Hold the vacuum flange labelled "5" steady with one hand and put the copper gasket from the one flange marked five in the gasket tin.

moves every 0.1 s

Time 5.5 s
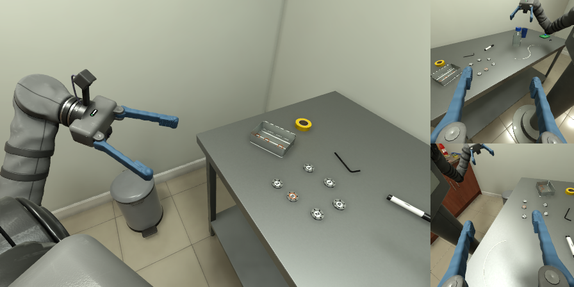C543 R597577276427546550556498583124e628604184 L475582333593532480474515404124e394622292

R500500500500500500460 L500500500500500500460
R498502503500500500460 L504501501500499501460
R496505507501501499460 L509503503499497502460
R491511515503503498500 L521508508498493505460
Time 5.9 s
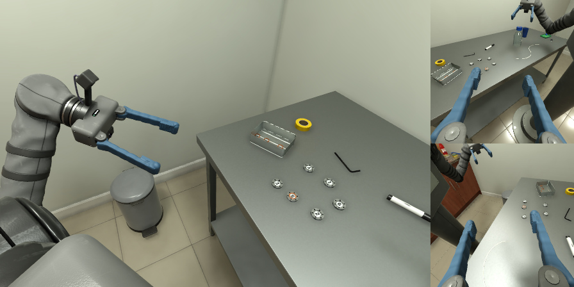C543 R597578277427546551556498583106e628604184 L476583333592533481476514404085e394622292

R485518525504505497460 L533513512496489508464
R480525532505506497474 L545517516495485511500
R477529538506507496500 L551519518494482513500e514500524
R475531540507507496500e478531516 L554521521494481514500e515497530
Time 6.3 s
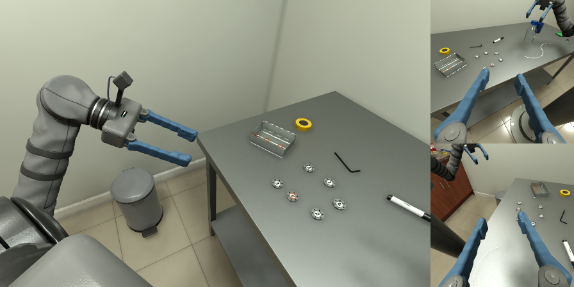C543 R591585286432546557561492579066e625610187 L489588338590543492488506401056e397622297

R475531541507507496500e476531517 L555522524494480514500e517494536
R475531541507508496500e474531517 L556523526494480514500e519490542
R475531542507508496500 L557523526494480514500e523486547
R476532541507508495500 L557523522494480514500e528485550
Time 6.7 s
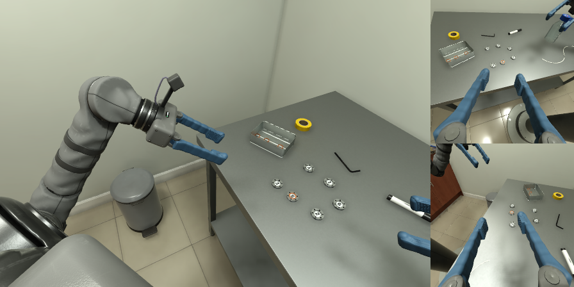C543 R584595299438545565566484574066e617619193 L507595345582557506508499400056e403619309

R476532541508508495500 L556523517494480514500e534484551
R476532541507508495500 L555524512494480514500
R476533541507508495500 L554525508494480514500e542477551
R477533541507508495500 L554526508494480514500e543469553
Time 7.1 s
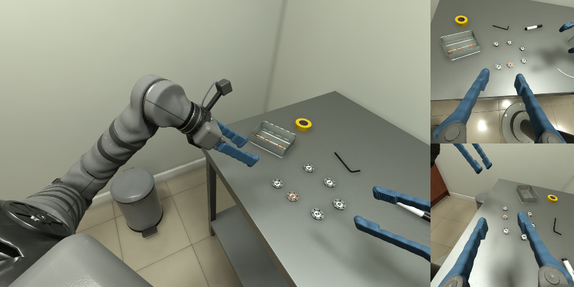C543 R577605311446543572570475567066e609627198 L524603348570569517528495404056e414614325

R477534541507508496500 L553527509494480514500e546462553
R477534541507508496500 L552529510494480514500e550458551
R500500500500500500500 L496497499501502499500e496504495
L480489496e480516479
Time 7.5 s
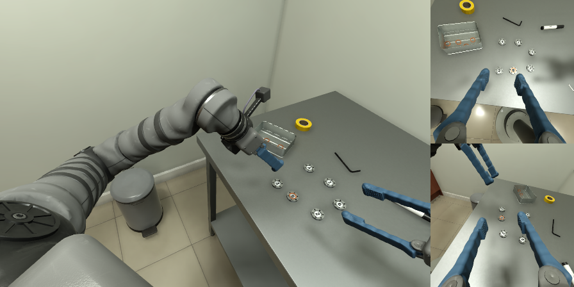C543 R575607315449542575571472565066e606629199 L536608350560577522542494409056e428604339

L469483494504511492500
hold
hold
hold
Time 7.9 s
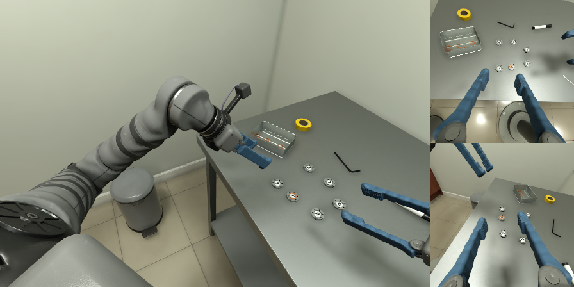C543 R575607315449542575571472565066e606629199 L529605349566572520534495406056e420609332

R500500500e505497497
Re508494495
Re511492494
hold
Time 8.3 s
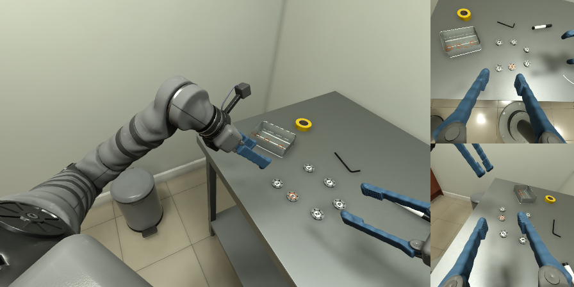C543 R575607315448542574571472565066e607628198 L528605349566572520534495406056e420610332

hold
hold
hold
hold
Re513490494
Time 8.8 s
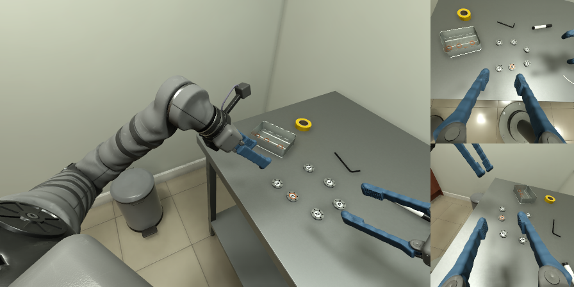C543 R575607315449542575571472565066e608627198 L528605349566573520534495406056e420610332

Re526477487
Re538465482
Re542457481
Re542453482
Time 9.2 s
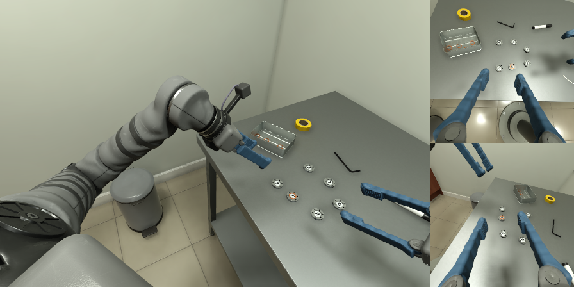C543 R575607315449543574571472565066e617619194 L529605349566573520534495406056e420610332

Re540451484
Re536449487
Re533449490
Re529450493
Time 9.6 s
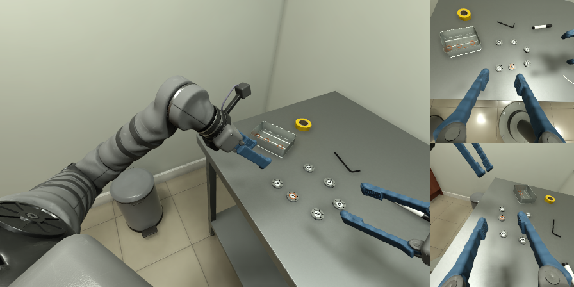C543 R575607315449543575571472565066e629604189 L529605349566573520534495406056e420610332

Re526451495
Re523453498
Re520454500
Re516458501
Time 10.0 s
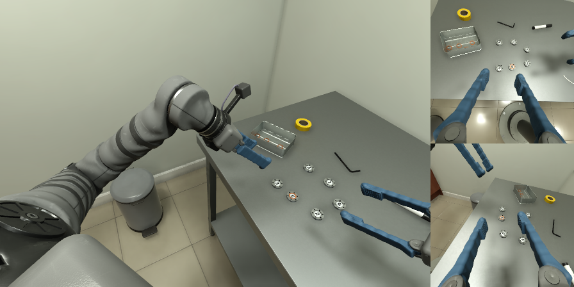C543 R575607315449542575571472565066e636590188 L529605349566573520534495406056e420609332

hold
hold
hold
hold
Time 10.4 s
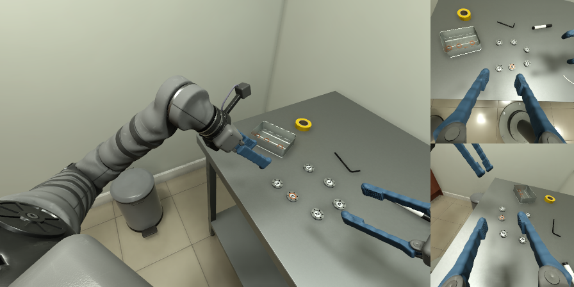C543 R575607315449542575571472565066e639583188 L529605349566573520534495406056e420610332

hold
hold
R497503504501501500500 L506502502499498501500e503494507
R494507509501502499500 L513505505498496503500e509486515
R488515518503503498500 L525510510497491506500e523476527
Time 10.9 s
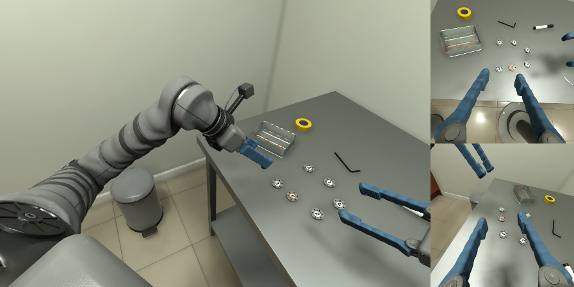C543 R575608316449542575571472564066e639583189 L530605349565573520535494407056e421608333

R483522526504505497500 L536515513496488509500e537470534
R480528532506506497500 L544522513495484511500e549466537
R479532536506507496500 L547528510495483512500e555462536
R479534537507507496500 L546534504495482513500e556458533
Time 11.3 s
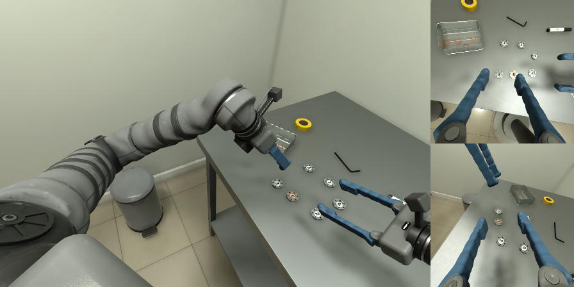C543 R568617326455540580574466558066e636593197 L544612353552582525550494414056e434599343

R480535537507507496500 L543538499495482513500e557457528
R483534535507507496500 L536540494495483512500e554462521
R486531531506507497500 L529538490496484511500e549470514
R490525524 L520531490497488508500e538480508
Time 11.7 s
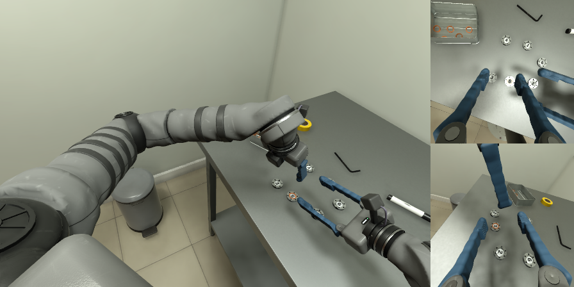C543 R563627336462535585576459551066e627608206 L555624351536589529565498424056e450587350

R493518517503504498500 L513522491498491506500e527488504
hold
R498505505 L503506497
hold
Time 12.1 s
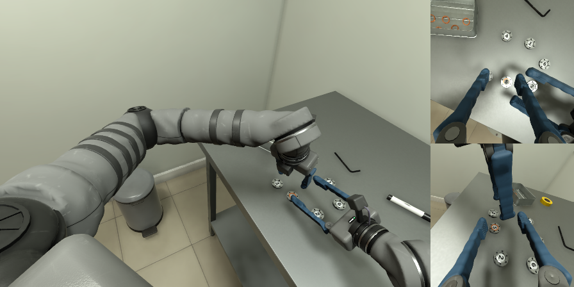C543 R562630340464534587577457548066e622613208 L557628349531590530570500428056e457584351

hold
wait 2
R499501505 L500502499500500500480
R498502511 L501504498e501496501
R496507517 L503507497e502495501
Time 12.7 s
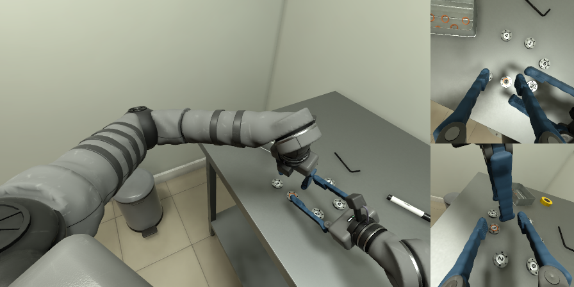C543 R562630340465534587577457548066e621614209 L557629349530591530570500428056e458584351

R496511520 L504510495e504495501
R496514517 L506512493e505497501
R497514511 L506514493e505499500
R499513505 L506514493e505499500
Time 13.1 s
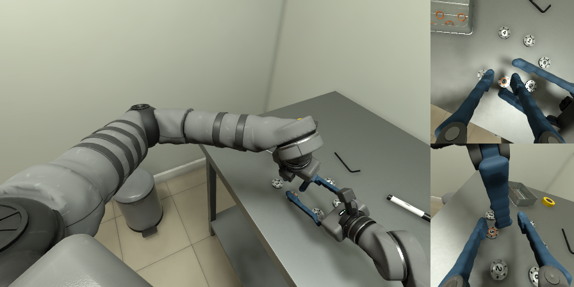C543 R561634346465534587577457548066e619616214 L559632347530591530570500429036e459583352

R500511502 L505512494e505498500
R501510501 L504509495e504496501
R501508501 L503506496e503494501
hold
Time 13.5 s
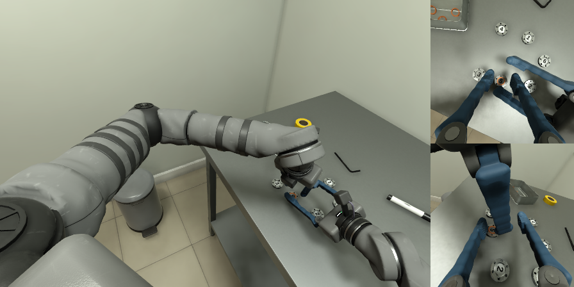C543 R561637347464534587577457548066e618616214 L560635346530591530570500429036e461582352

L501502499
hold
hold
hold
L501504500500500500479
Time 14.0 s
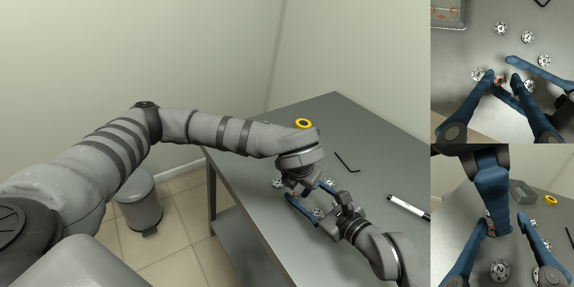C543 R561637347464534587577458548066e619616214 L560636345530590530570500428036e461581352

L502509499e501499500
L502513499e502498500
L502515499e501497501
L501514500e501497501
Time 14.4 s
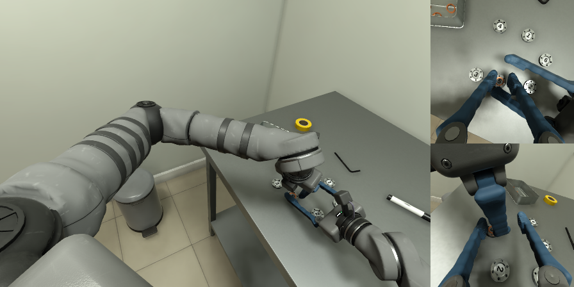C543 R561637347464534587577458548066e619616214 L561638345530590530570500428023e461581352

L501512500e500497501
L500510500e500496501
L500508500e500495502
L499507501e499493502
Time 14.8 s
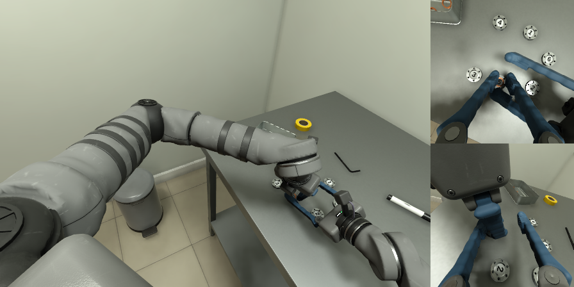C543 R561637347464534587577458548066e618616214 L561642345530590530570500428015e462580352

L498505502e498492502
R500504500 L497504503e498491503
L497503503e498491502
L497501503e498493502
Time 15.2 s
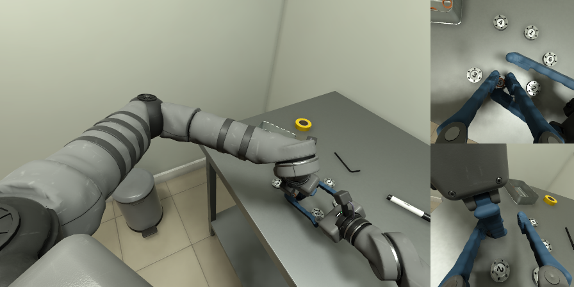C543 R561637347464534587577458548065e618617214 L560643346531590530570500428015e462577353

L498499502e498495502
L498497502
L498495503
L497494503
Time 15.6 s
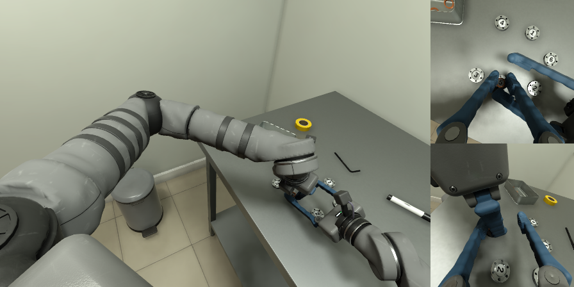C543 R561637347464534587577458548065e618617214 L560642346531590530570500428016e461575354

L497494503
L496495503
L496496504
L496498504
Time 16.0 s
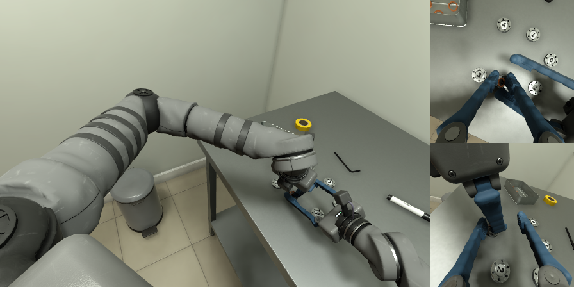C543 R561637347464534587577458548065e618617214 L559640347530591530570500429015e460574354

L497500504
L498503502
L500506501
hold
